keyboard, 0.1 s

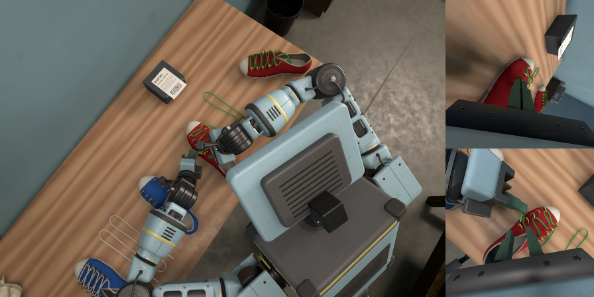R -32 1037 188, -40 92 0, -31 -14 94, 26. L -98 1084 186, 7 66 75, 5 -75 66, 2. Base. Camera 1175, 1 98 19, 100 -1 0

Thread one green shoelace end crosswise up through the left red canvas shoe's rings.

L> r1 q1 j1 x1
